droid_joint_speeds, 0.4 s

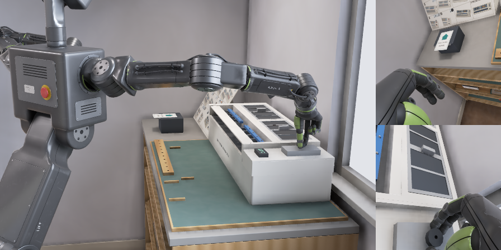R joints -41 100 20 51 141 -57 -61, 416 -681 198, -1 -1 -100, 98 22 -1, 25, tips 15 28 124, 24 68 126, 6 68 126, -10 40 66, -22 39 60. L joints 123 71 -119 136 65 -69 69, 410 249 249, 1 1 -100, -100 1 -1, 47, tips 15 -16 125, 24 -78 126, 6 -78 126, -10 -40 66, -21 -39 59. Torso joints 450. Base. Camera -948 -1238 639, 78 57 -26, 59 -80 1

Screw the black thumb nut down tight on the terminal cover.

[0.76, -0.50, 0.09, 0.62, -1.58, 0.17, 1.52, 0.94, 0.005, 0.033, -0.013, -0.002, -0.023, -0.007, 0.000, -0.024, -0.006, 0.000, 0.000, -0.006, 0.002, 0.000, -0.008, 0.00, 0.00, 0.00, 0.01, -0.01, 0.00, 0.01, 0.51, 0.000, 0.000, 0.000, 0.000, 0.000, 0.000, 0.000, 0.000, 0.000, 0.000, 0.000, 0.000, 0.000, 0.000, 0.000, 0.002, 0.000, 0.000, 0.000]
